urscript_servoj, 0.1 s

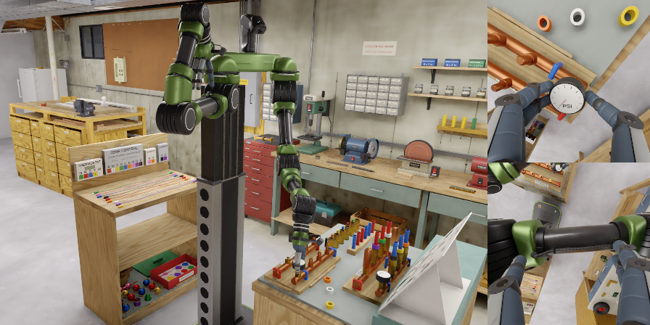R joints 69 80 130 1 110 -1, 143 -381 1643, 0 0 -100, 39 -92 0, 126, tips 0 -75 146, 12 74 147, -12 74 147. L joints -46 27 60 11 -59 156, 478 -198 978, -7 16 -98, 40 -90 -18, 45, tips 0 32 145, 12 -30 146, -12 -30 146. Torso joints 839. Base. Camera 1121 -1327 1733, -61 74 -27, 76 64 3
servoj([1.1972, 1.3909, 2.2714, 0.0126, 1.9219, -0.0161]) # right
rq_move(0) # right
set_thumb([0.000, -0.075, 0.146]) # right
set_index([0.012, 0.074, 0.147]) # right
set_middle([-0.012, 0.074, 0.147]) # right
servoj([-0.7954, 0.4785, 1.0450, 0.1956, -1.0356, 2.7294]) # left
rq_move(164) # left
set_thumb([0.000, 0.032, 0.145]) # left
set_index([0.012, -0.030, 0.146]) # left
set_middle([-0.012, -0.030, 0.146]) # left
set_torso([0.839])
set_base([0.000, 0.000, 0.0000])

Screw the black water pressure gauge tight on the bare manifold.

servoj([1.1982, 1.3921, 2.2724, 0.0132, 1.9199, -0.0167]) # right
servoj([-0.7723, 0.5063, 1.0009, 0.4374, -1.2072, 2.1117]) # left
rq_move(196) # left
set_thumb([0.000, 0.016, 0.141]) # left
set_index([0.012, -0.018, 0.143]) # left
set_middle([-0.012, -0.017, 0.143]) # left
set_base([0.000, 0.000, -0.0003])
